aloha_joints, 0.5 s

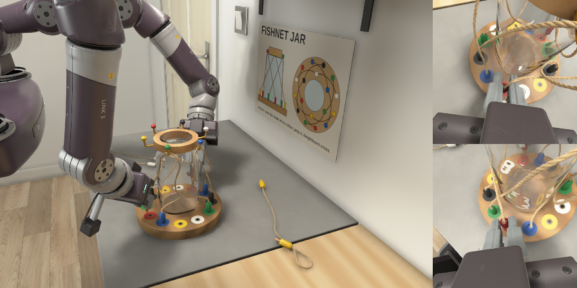R joints 32 22 59 111 -70 -45 -18, 324 -181 73, 42 52 -75, 78 -63 1, 12. L joints -17 73 1 71 -128 -60 41, 463 -98 74, -34 -61 -71, -87 49 0, 12. Torso joints 772. Base. Camera 235 -812 487, 34 84 -42, 93 -37 0
[-0.303, 1.273, 0.011, 1.232, -2.233, -1.055, 0.721, 0.13, 0.565, 0.385, 1.036, 1.933, -1.229, -0.780, -0.313, 0.13, 0.772, 0.000, 0.000, 0.000]

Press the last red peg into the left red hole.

[-0.314, 1.258, 0.033, 1.265, -2.204, -1.002, 0.669, 0.00, 0.550, 0.392, 1.092, 1.886, -1.151, -0.799, -0.395, 0.00, 0.772, 0.000, 0.000, 0.000]
